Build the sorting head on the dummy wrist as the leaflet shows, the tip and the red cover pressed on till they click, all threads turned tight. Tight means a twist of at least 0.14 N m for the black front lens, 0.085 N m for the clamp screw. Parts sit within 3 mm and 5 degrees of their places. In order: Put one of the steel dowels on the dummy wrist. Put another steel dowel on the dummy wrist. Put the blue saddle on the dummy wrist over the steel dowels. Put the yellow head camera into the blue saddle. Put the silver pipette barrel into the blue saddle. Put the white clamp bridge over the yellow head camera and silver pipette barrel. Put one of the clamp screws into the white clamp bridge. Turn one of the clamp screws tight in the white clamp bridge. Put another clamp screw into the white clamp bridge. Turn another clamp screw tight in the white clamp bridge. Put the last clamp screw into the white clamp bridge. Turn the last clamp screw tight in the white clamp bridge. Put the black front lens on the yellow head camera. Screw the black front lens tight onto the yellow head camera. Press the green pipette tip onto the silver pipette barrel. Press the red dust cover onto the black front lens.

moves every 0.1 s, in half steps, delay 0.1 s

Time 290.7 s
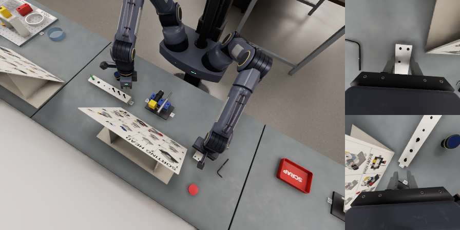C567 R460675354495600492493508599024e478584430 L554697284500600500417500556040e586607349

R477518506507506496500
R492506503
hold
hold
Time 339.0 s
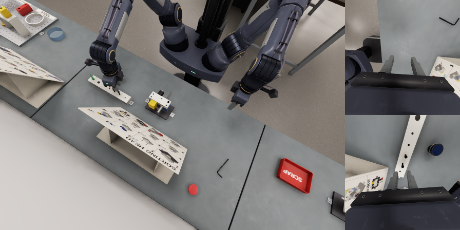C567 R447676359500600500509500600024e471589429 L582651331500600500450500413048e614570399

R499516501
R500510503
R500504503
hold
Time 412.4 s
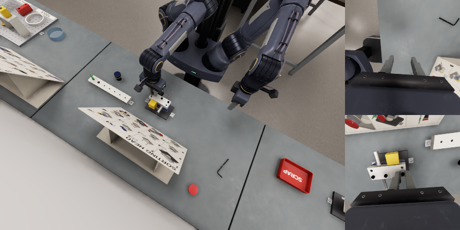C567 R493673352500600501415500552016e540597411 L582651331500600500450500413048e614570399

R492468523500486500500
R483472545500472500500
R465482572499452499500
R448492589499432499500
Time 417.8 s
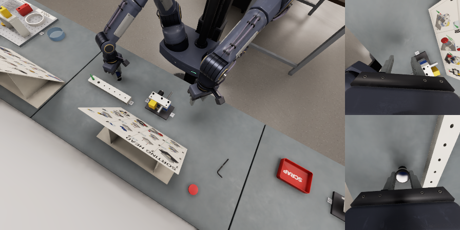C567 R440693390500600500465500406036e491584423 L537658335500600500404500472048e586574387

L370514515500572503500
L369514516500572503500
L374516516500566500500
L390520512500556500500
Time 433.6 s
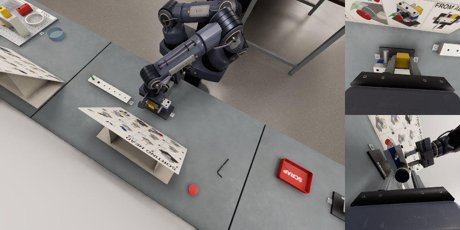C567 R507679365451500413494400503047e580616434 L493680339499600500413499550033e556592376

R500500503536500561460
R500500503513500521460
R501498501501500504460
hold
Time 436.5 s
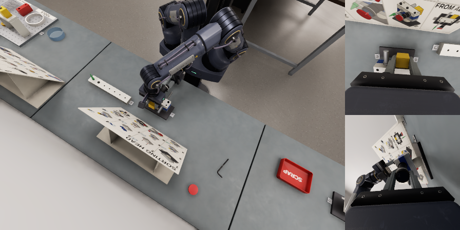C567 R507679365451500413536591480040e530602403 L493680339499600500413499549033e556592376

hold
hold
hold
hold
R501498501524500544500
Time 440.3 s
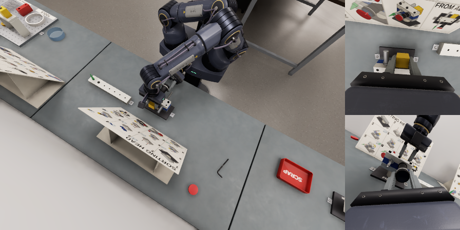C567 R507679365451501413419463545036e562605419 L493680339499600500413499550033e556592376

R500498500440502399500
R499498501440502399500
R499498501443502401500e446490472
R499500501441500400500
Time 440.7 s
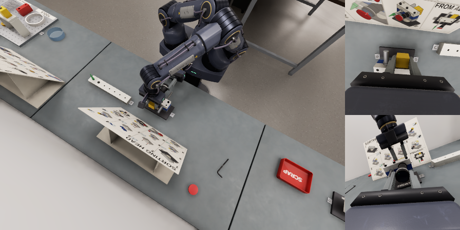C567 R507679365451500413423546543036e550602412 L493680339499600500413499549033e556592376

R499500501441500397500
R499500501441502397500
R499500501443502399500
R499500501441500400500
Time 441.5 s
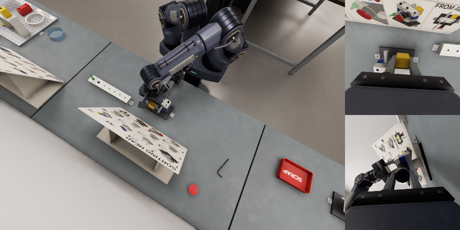C567 R507679365450500413535591480041e530602404 L493680339499600500413499550033e556592376

hold
hold
hold
R501500501
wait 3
R501500501524498541500
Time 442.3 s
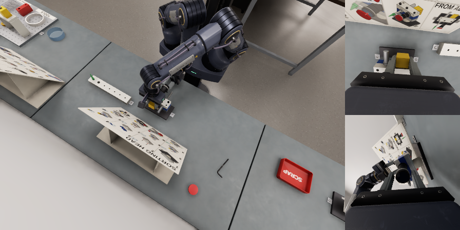C567 R507679364450500413536591480048e530602404 L493680339499600500413499550033e556592376

R501500501549498585500
R503498503557500601500e571498528
R501498504559500600500
R500498503560500601500
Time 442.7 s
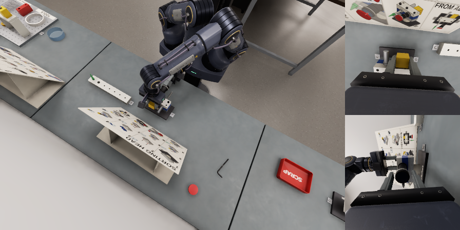C567 R507679364451500413479597512048e543602409 L493680339499600500413499550033e556592376

R501498501559500603500
R501498501557500601500
R501498501559500600500
R500498503560500601500e557514534
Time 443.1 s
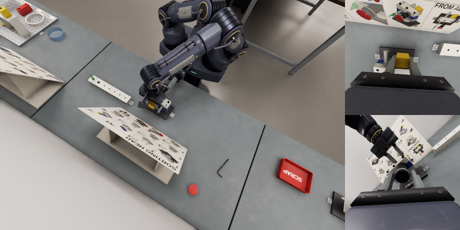C567 R507679364451500413426553541048e552603414 L493680339499600500413499550033e556592376

R500500503557500601500
R501500501559500603500
R501498501559500603500
R501498501559500600500e551524539
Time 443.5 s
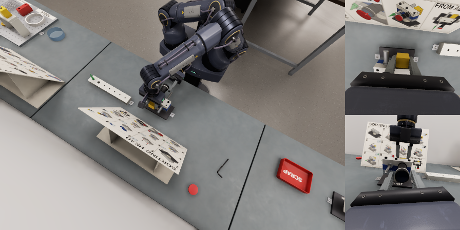C567 R507679364451500413420460545048e567608423 L493680339499600500413499550033e556592376

R500498503560500601500
R503498503559500600500
R503498503559500603500
R501500501559500603500e548542539
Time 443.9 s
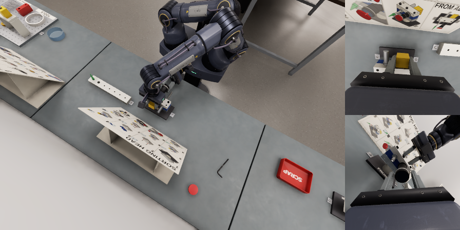C567 R507679364451501413475404513048e577614431 L493680339499600500413499550033e556592376

R500500503556500594460e534532531
R500498503533500558460
R500498503514500523460
hold
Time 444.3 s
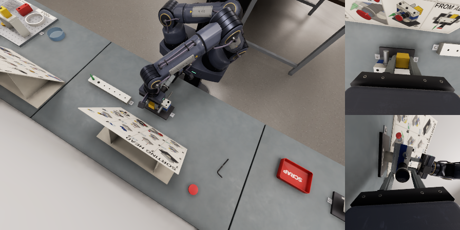C567 R507679365451500413530406483041e582619436 L493680339499600500413499550033e556592376

R501500501500500500463
hold
hold
hold
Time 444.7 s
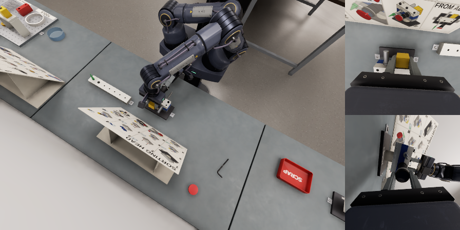C567 R507679365451501413530406482036e582619436 L493680339499600500413499550033e556592376

R501498501476500456500
R501498501451500415500
R500498500441500400500
R500500500441500400500
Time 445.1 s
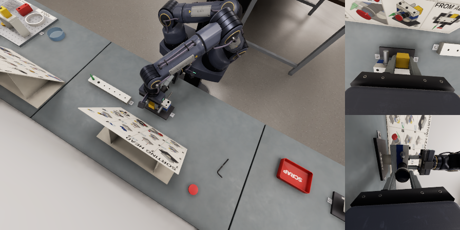C567 R507679365451501413491401504036e575613430 L493680339499600500413499550033e556592376

R500498500440500399500
R501498501441500397500e450472465
R500498503441500397500
R500498503440500399500
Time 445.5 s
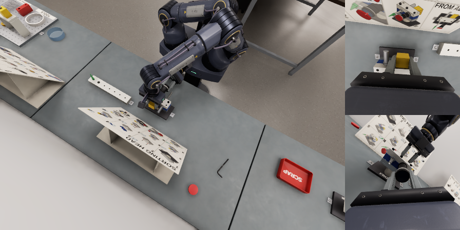C567 R507679365451500413428443540036e565606421 L493680339499600500413499550033e556593376

R499498501441502400500
R500498500443502399500
R499498501441500397500
R499498501440500399500e446492469
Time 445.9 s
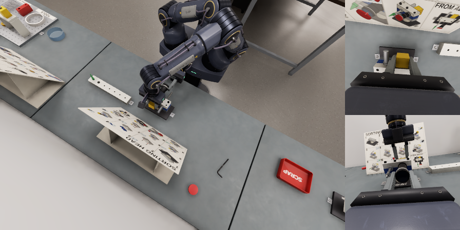C567 R507679364451500413416526547036e552602414 L493680339499600501413499550033e556593376

R499498501440502399500
R499498501441502400500
R499500501441500400500
R499500501440500399500
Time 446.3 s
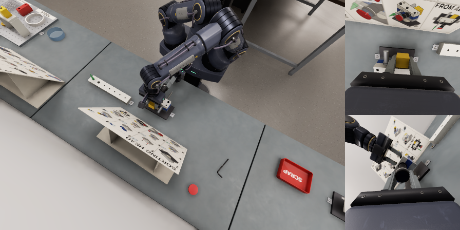C567 R507679364451500413464591521036e540601408 L493680339499600500413499549033e556592376

R499500501441500400500
R499500501446500407512e455502481
R499500501466500441500
R499500501487500476500
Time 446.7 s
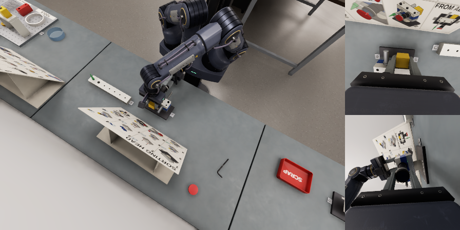C567 R507679364451500413531593482036e531602404 L493680339499600500413499549033e556592376

hold
hold
hold
hold
hold
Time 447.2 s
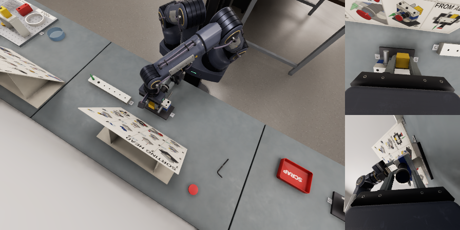C567 R507679364451500413536591480048e530602403 L493680339499600500413499550033e556592376

R500498503523500542500
R500498503549500585500
R503498503560500601500
R501500501559500600500e567500529
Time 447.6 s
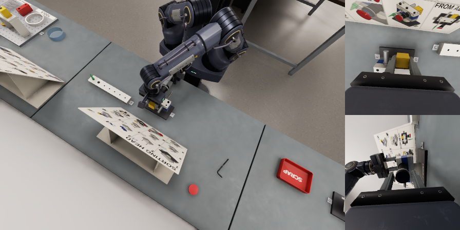C567 R507679364451500413488599507048e539601407 L493680339499600500413499550033e556592376

R501500501557500601500
R501498501559500603500
R501498501559500600500
R500498503560500601500
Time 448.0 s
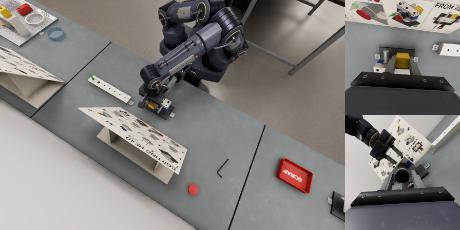C567 R507679364451500413431562538048e549602412 L493680339499600500413499550033e556592376

R500498503557500601500
R500500503559500603500
R503500503559500600500e558522538
R503498503559500603500
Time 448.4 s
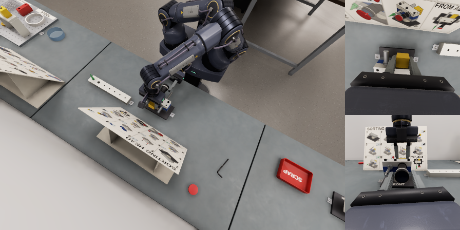C567 R507679364451501413417470546048e564606421 L493680339499600500413499550033e556592376

R501498501559500603500
R501500501560500601500
R501498501560500601500
R500498503559500603500e550538541
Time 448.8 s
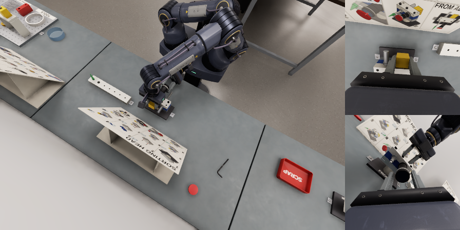C567 R507679364451501413467407518048e575612429 L493680339499600500413499550033e556592376

R500500503557500601500
R501498501554500596460e534532531
R501498501534500559460
R500500503511500520460
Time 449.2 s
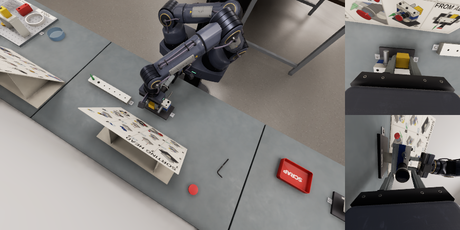C567 R507679364451500413528406484048e582619435 L493680339499600500413499550033e556592376

hold
R500498503500500500463
hold
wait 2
R501498501480502463500
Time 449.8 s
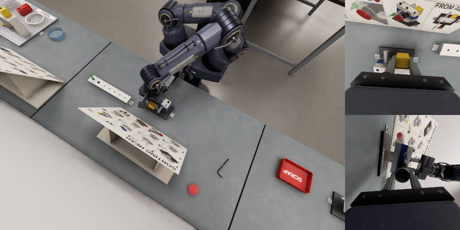C567 R507679364451500413530406483036e582619436 L493680339499600500413499550033e556592376

R501498501458502428500
R499500501448500413500
R499500501448500413500
R501498501450502411500
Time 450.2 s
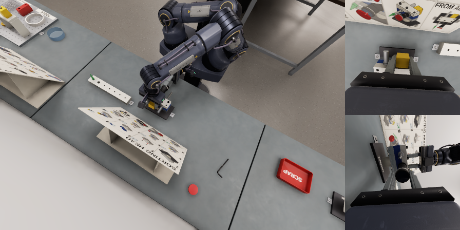C567 R507679364451500413480402511036e574612428 L493680339499600500413499550033e556592376

R501498501450502411500
R499498501448500410500e457478469
R499498501448500413500
R500498503448500413500
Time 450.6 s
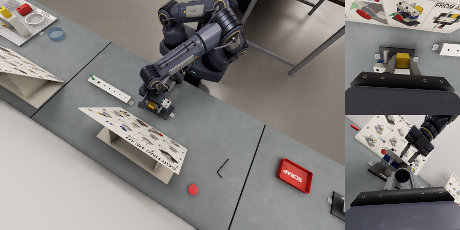C567 R507679364451500413427444540036e565607421 L493680339499600501413499549033e556592376

R501498501450502414500
R500498500450502414500
R499498501451500418500
R499498501463500438500
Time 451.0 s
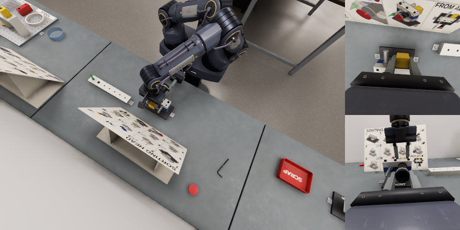C567 R507679364451500413414515549036e555603415 L493680339499600500413499550033e556592376

R500498503477500461500
R500498503484500473500
R500498503486500477500
R500498503487500476500
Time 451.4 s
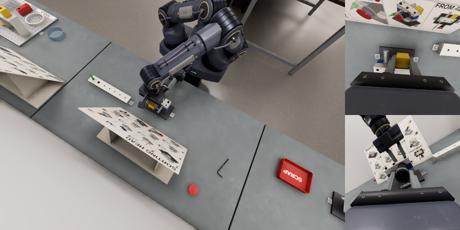C567 R507679364451500413423547543036e550602413 L493680339499600500413499549033e556592376

R500498503486500475500
R499500501486500477500
R499500501486500477500
R499500501486500477500
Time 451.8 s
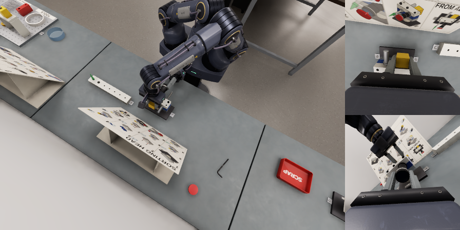C567 R507679364451500413432562538036e548602411 L493680339499600500413499549033e556592376

R500498503487500476500
R500498503487500476500
R500498503486500475500
R499500501486500477500
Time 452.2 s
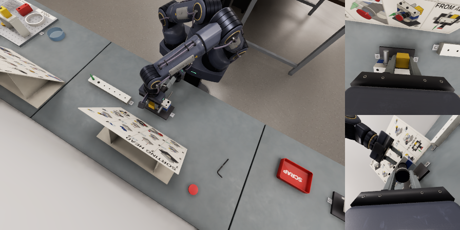C567 R507679364451500413446579531036e544601410 L493680339499600500413499549033e556592376

R499500501484500476500
R499500501486500475500e490500496
R499498501487500476500
R499498501490500482500
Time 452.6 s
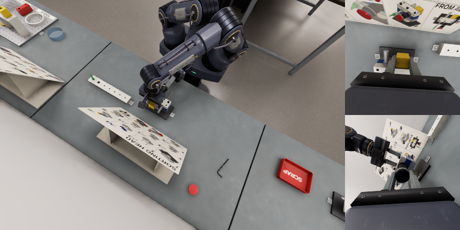C567 R507679364451500413461590522036e542601409 L493680339499600500413500549033e556592376

R499498501493502487500
R499500501494502492500
R500498503501500504500 L501498501500500500500
hold
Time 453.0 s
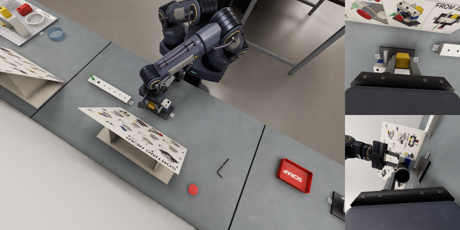C567 R507679364451500413469593518036e541601408 L493680339500600500413500549033e556592376

hold
hold
hold
R501498501500500503512
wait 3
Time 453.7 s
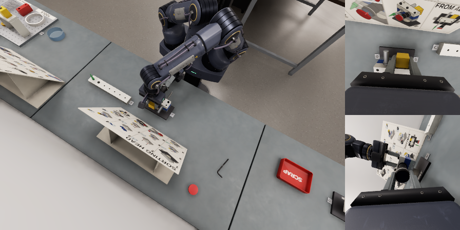C567 R507679364451500413466592519040e541601408 L493680339499600501413499549033e556592376

hold
R500500503
hold
hold
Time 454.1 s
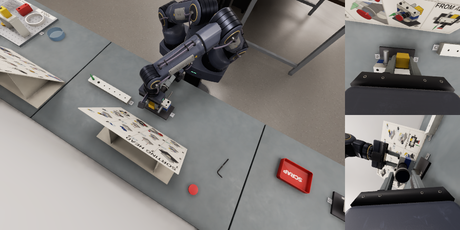C567 R507679364451500413466592519048e541601408 L493680339499600500413499549033e556593376

hold
L501498501500500500514
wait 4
L500498503
R506498508 L500490503
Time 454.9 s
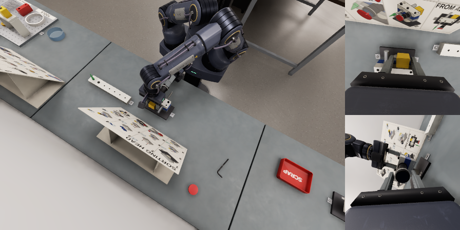C567 R507679364451500413466592519048e541601408 L493680339500600500413500549047e556592376

R513498524 L500476503
R519500541504500496500 L500452503
R516500555511500491500 L501428501
R495500554521500484480 L508410497499500501519
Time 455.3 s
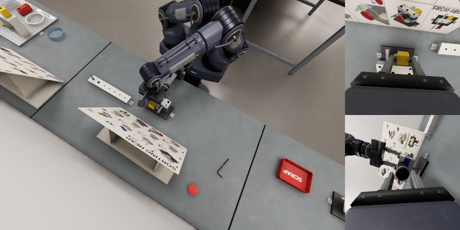C567 R509679370451503413468592521048e543599411 L493673339500600500413499549047e558590377

R464504546537502471500 L518394490497500503500
R444506534545504466500e362386580 L527396481494502503500
R434504527548504463500e345390617 L534410474493504504500
R432504523546504464500e345408640 L539424469492504506500
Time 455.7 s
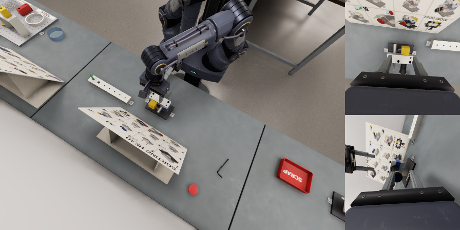C567 R503680378453531417483589543034e526584420 L496654336498600498413499550064e563585379

R438502520541502467500e368442637 L538440467492502506500
R449498515532502473500e407468614 L535458467493502504500
R456498510527504479500 L531472469496502504500
R458500509527504481500 L531476469494502506500
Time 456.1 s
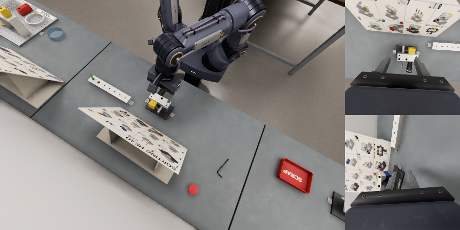C567 R488681382463566434505572569028e497570450 L505641329493599492415498552066e572581380

R458500512527504481500 L529476470493502504500
R460498512524504481500e506494534 L528476472493502504500
R465496507521502484500e503496520 L525484472494502503500
R467494502517502489500 L524492473496502504500
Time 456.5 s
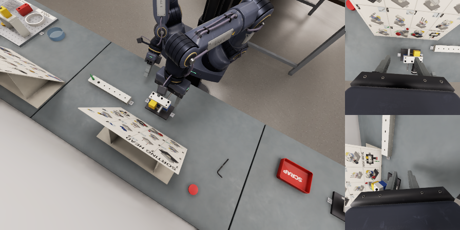C567 R479680384471581449516557581028e495568459 L510636322489599488416498554066e577580380

R466496503517502489500 L520494474496502504500
R468496504517502489500 L520494474494502503500
R469498509517504489500 L521494476494500503500
R469498509517504489500 L522492474493502504500
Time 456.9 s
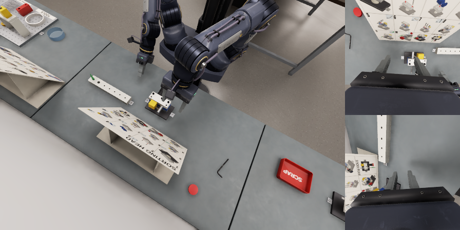C567 R472680384477589460522545586028e488570461 L515635316487598485416498555066e580579379

R468496507517502489500 L522492472494502506500
R439492508525506483500 L534502449492504506500
R402490508539510474500 L550512415486504509500
R381486507541512473500 L559528395483506511500
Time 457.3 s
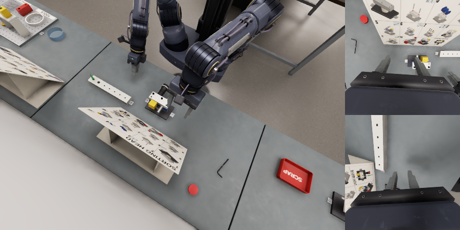C567 R460679386486596477531527591028e480573457 L521635307483596479418497557066e585580376

R376482504534512477500 L556540392482506513500
R371480500521512484500 L549550396483504511500
R367482495510514493500 L545560398483504511500
R374484491504514499500 L536570404485506510500
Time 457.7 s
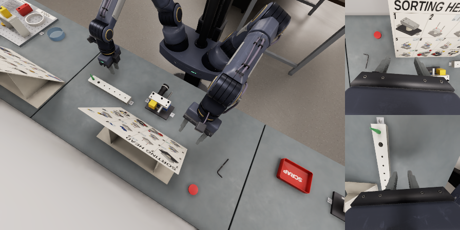C567 R433675385500600499541501591028e469582445 L532644284474591469420498560066e590585367

R380486488501512501500 L535578405486504509500
R408492488500508503500 L528582412489504509500
R435500492499506501500 L526590416489502509500
R463506495499504501500 L525596421487502507500
